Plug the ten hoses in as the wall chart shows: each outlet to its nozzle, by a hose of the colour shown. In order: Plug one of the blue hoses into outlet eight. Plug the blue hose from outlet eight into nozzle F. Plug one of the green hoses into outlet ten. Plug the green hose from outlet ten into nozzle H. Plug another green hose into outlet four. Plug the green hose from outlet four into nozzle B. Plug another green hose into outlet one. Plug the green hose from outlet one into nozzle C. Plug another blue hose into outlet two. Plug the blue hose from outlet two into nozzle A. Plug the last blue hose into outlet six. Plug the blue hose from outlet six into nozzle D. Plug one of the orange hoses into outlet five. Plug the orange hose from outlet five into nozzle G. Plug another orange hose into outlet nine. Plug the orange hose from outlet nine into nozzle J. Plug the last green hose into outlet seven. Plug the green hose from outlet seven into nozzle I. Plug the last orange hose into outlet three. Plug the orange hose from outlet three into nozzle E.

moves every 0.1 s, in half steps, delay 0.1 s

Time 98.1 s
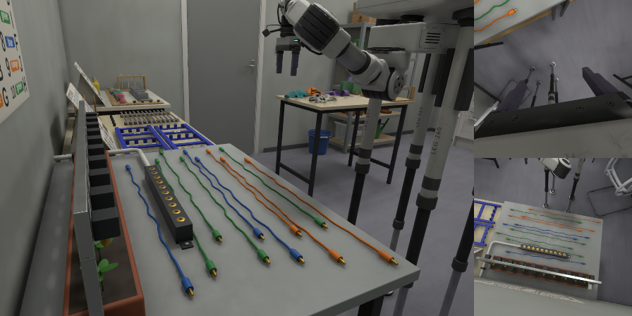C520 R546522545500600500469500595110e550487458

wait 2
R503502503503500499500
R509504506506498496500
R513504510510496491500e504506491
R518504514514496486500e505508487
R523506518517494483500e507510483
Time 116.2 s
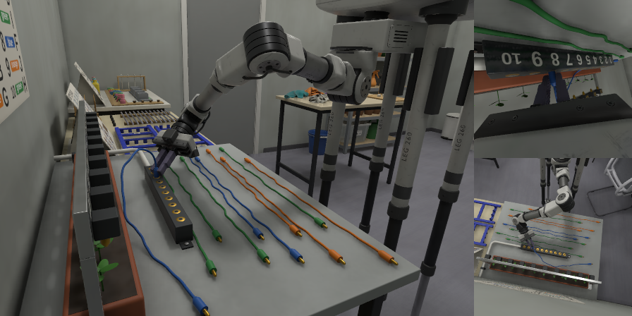C520 R448582439466554423592499460012e516501427

hold
hold
R500500500
R501498503
R507480517
R515456532502498501505
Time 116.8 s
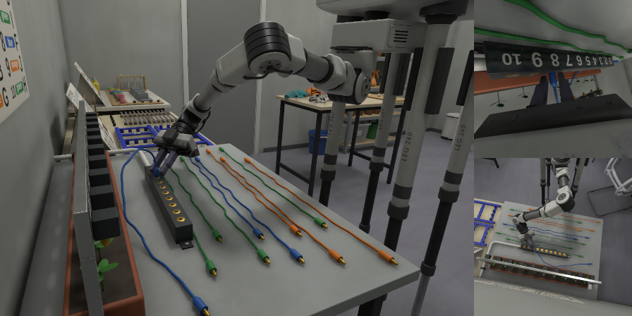C520 R448582439467555423591499460021e517501426

R524426537506488510500
R531406524515474523500e525454495
R529396492524454541500e541456476
R524398461532438554500e555464460
R521412435534428562500
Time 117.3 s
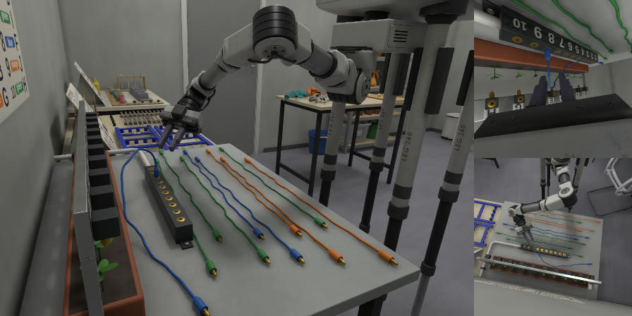C520 R454564444471558424596517476026e522492425

R525430423532426562500
R529454410530424562500
R533474398526422560500e565514445
R535490388524420559500e563522449
R534498385521420557500e564526451
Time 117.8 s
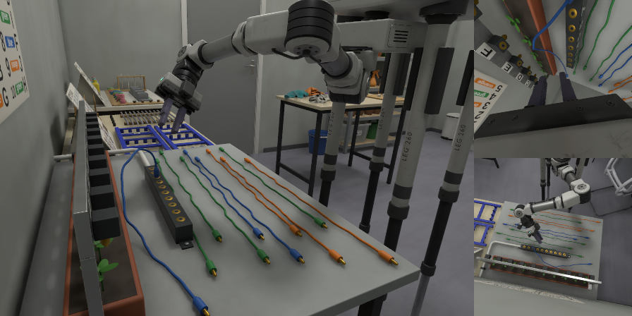C520 R461548424486567427566561544026e538491411

R535502384519420556500e563534453
R535502384516418557500e561536459
R536502382511416555500e555536465
R536504382507414553500e546508480
R538502383504412551500e538498487
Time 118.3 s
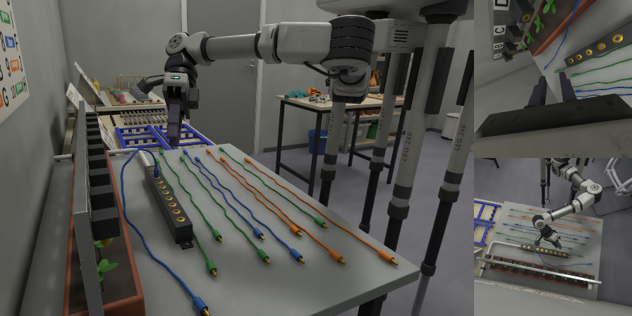C520 R470548395501575434487565575026e553499400

R537500384500412549500e530508488
R536504386498412548500e521528486
R535510388498410546500e511534487
R533524398494410544500e500538491
R529542410490408542500e492546494
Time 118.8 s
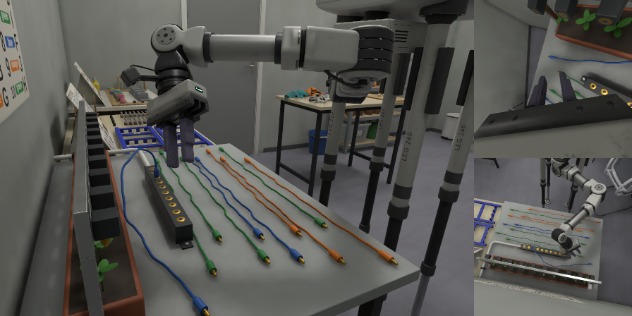C520 R480549365516580442416542535026e560503397

R525568423487408540500e482554496
R521586435484410537500
R519602444483416534500
R515606452486426529500
R511592465490452520500
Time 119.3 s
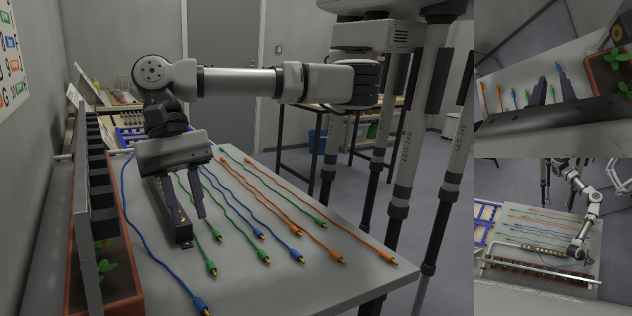C520 R486566346531582452410510458026e555518396

R506568479494478508500e489534504
R503538490
R500516496
R498506499
hold
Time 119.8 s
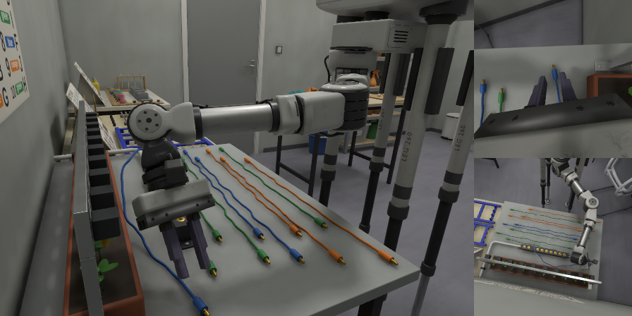C520 R488581341535583456421500439026e553526397

hold
hold
hold
R504520496
R507542490
R509552487502500501500
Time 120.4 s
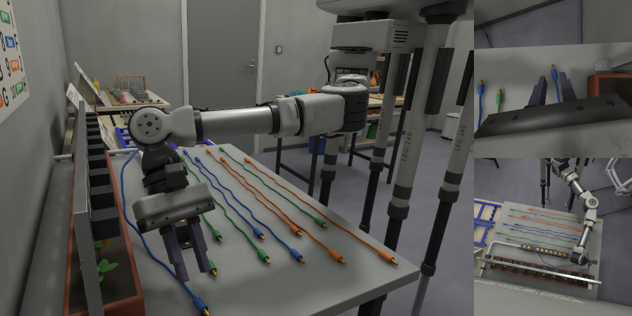C520 R489584340534583455421500439026e553527397

R505544489
R506534492
R505528494
R504518496
hold
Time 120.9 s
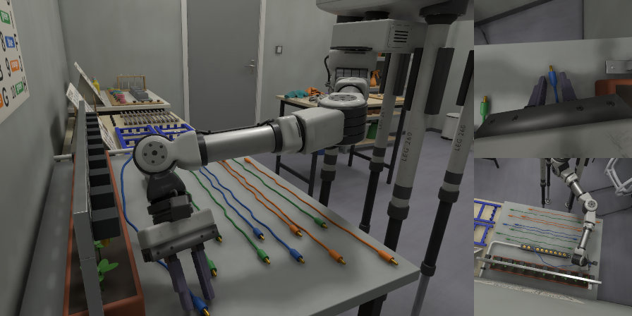C520 R490594338534583456421500439026e553533397

hold
R500502500500500500474
hold
hold
hold
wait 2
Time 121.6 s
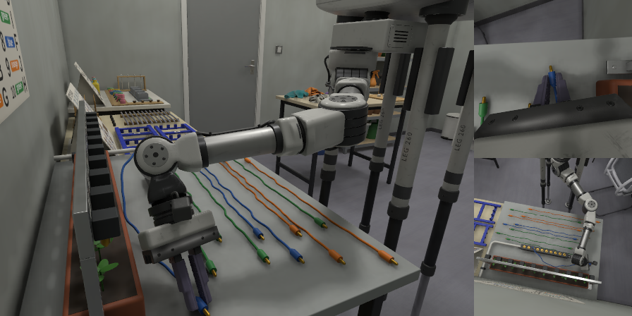C520 R491594338534583456421500439013e553533397

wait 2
R495476506
R489446513500502500500e504466497
R481408524500512500500e514446494
R476386535500526500500
R468374547500544500500
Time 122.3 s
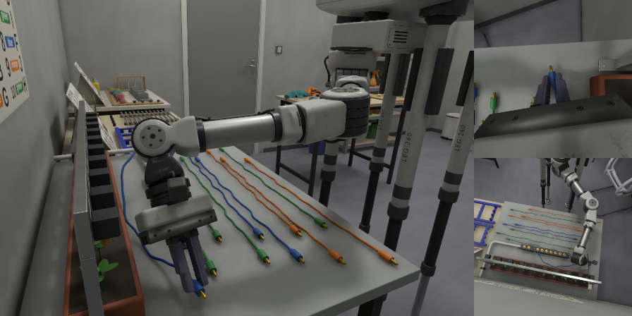C520 R489584340532583455419500442013e554528396

R463374557500560500500e546432489
R455384574500570500500e544430493
R446400587500574500500e539440497
R437430605500576500500e525464499
R430456619500576500500e511480501
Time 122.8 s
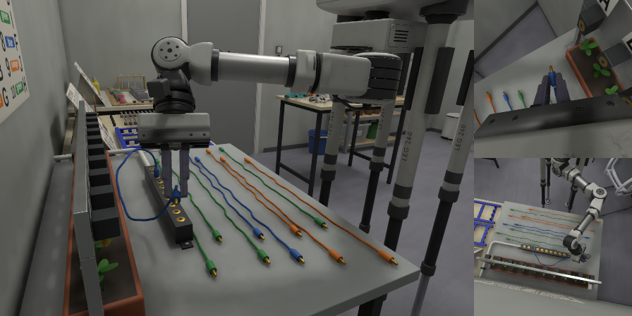C520 R480557354509583445402500483013e564511394

R427482629501574498500e499492502
R426498633503570499500e487502503
R426506635502568501500e476510504
R426508637502568501500e471512506
R428506636500570500500e465514507
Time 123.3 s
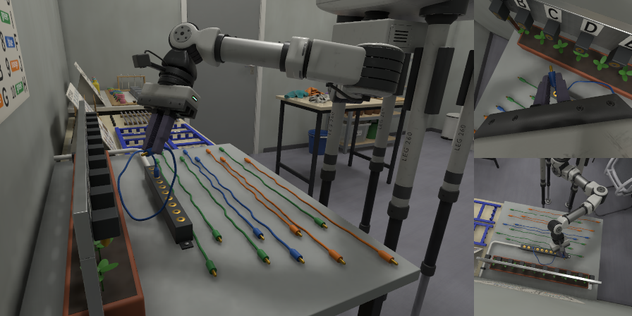C520 R460549388472583452413500550013e563509395

R428506632500568500500e457518510
R427508611502558501500e451518514
R426514582502546501500e449514517
R434518539502528501500
R447518507
